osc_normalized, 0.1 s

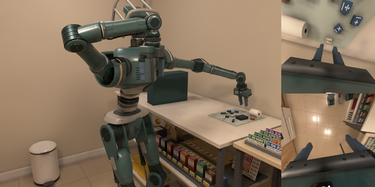R 342 -237 397, 0 0 -100, 0 100 0, 110. L 432 707 65, 9 29 -95, -96 28 0, 30. Base. Camera 928 -991 562, -63 73 -24, 76 65 -2

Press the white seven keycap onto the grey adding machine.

[0.000, 0.000, 0.000, 0.000, 0.000, 0.000, -1.00, -0.002, -0.002, -0.005, 0.000, 0.000, 0.000, 0.45, 0.000, 0.000, 0.000]
